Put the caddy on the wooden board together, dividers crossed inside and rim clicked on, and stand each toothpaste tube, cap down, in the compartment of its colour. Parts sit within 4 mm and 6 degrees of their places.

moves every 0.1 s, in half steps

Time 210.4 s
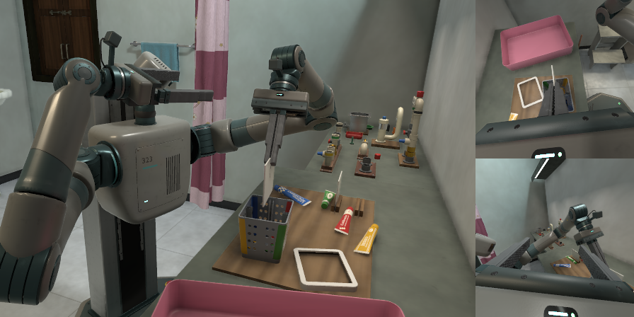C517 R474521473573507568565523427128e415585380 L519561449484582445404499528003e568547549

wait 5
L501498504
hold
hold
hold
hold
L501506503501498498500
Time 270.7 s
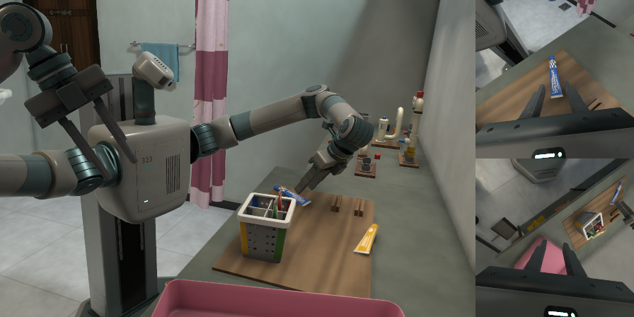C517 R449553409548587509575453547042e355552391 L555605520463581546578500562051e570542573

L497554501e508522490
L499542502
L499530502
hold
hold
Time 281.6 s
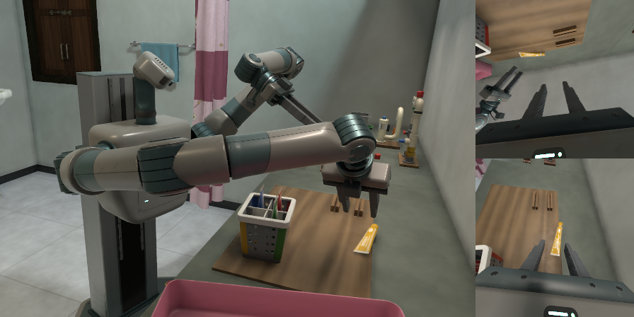C517 R577590451534577554587496450051e468551414 L559551509575555463544501590042e546512609

R548570515515514505500
R523548506
R509526505
hold
hold
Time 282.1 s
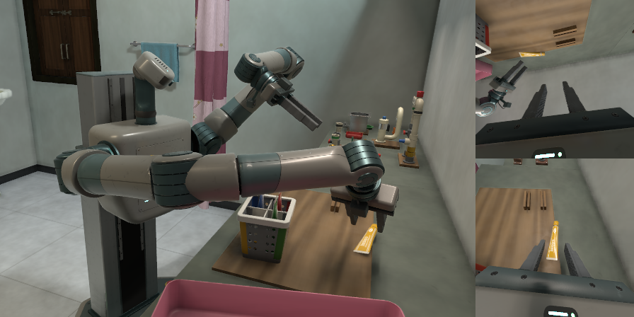C517 R582598452536575556584501446051e473558417 L559551509575555463544501590042e546512609

hold
R496498499
hold
R496498499
hold
hold
L494498498
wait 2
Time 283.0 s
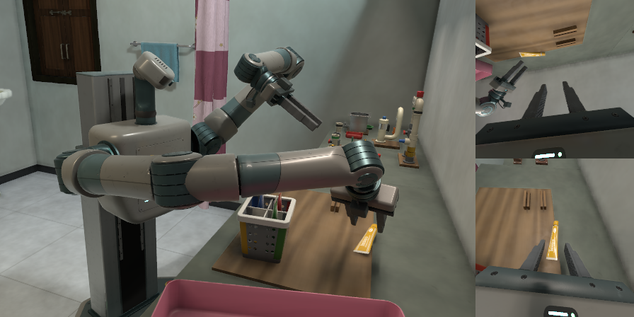C517 R582598452536575556584500446051e473558416 L558551509575555463544501590042e546512609

hold
hold
R496510501
R496526499
R494548498
R494562498
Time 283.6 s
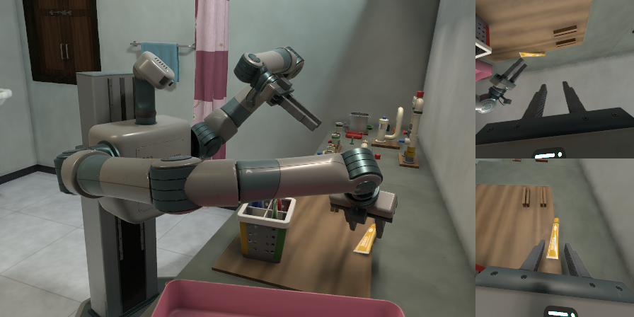C517 R581603452536575556584501446051e473560415 L558551509575555463544501590042e546512609

R494562498
R496556501
R496542501
R496528499499500497500
R496516499
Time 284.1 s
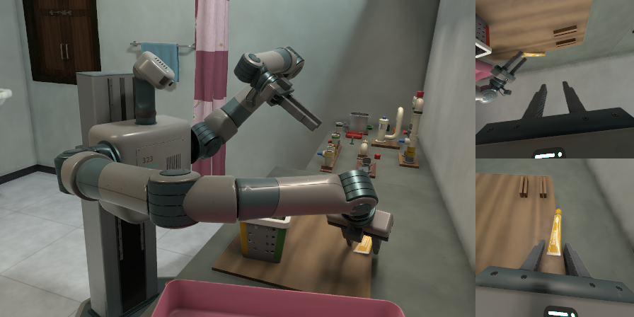C517 R581613452536575556584500446051e472566413 L558551509575555463544501590042e546512609

hold
R497500501500500500500
R497498501500500500480
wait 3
R496498499500500500496
hold
hold
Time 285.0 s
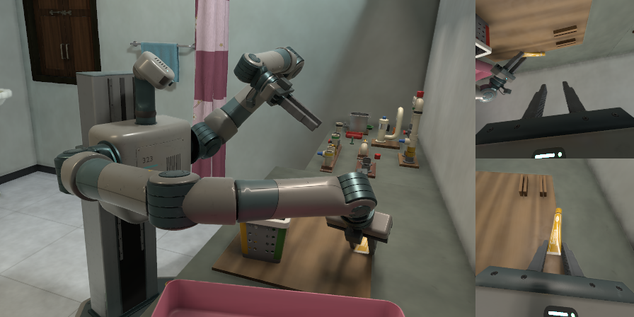C517 R581613452536575556584500446034e471567412 L558551509575555463544501590042e546512609

hold
R498484499498498499500
R496468499496496499500
R496444501489492496500
R492426499481486493500
R486414497471480492500
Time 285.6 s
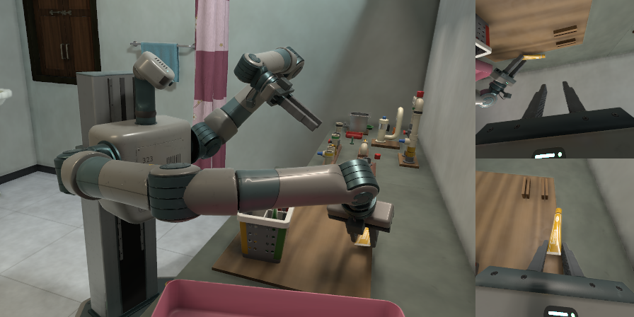C517 R581607452535577553586496449034e472562414 L558551509575555463544501590042e546512609

R483410494465474490500
R479410495461472491500
R472412495459470490500
R467414493460470488500e487420525
R462416493460470488500
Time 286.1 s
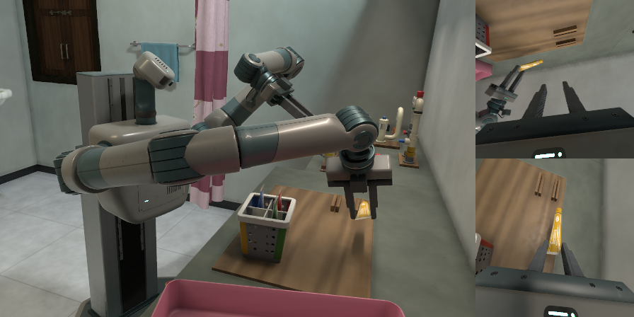C517 R577589450532587538593479470034e471547420 L558551509575555463544501590042e546512609

R458418492460472488500
R453420494461472491500
R449422493461470491500
R445424494461470491500
R441426492460470488500
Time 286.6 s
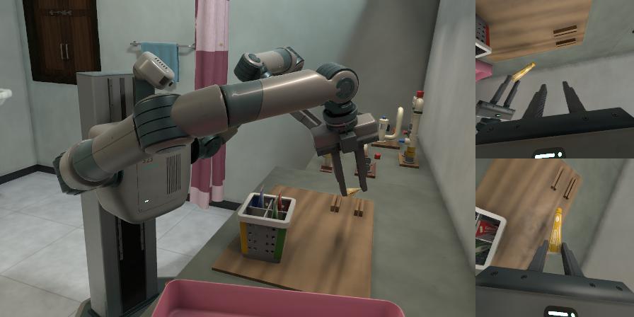C517 R568574449533592519594467497034e464532422 L558551509575555463544501590042e546512609

R439428494460470488500
R434430494460470488500
R432434493459470490500
R430436495459472490500
R428440494461472491500
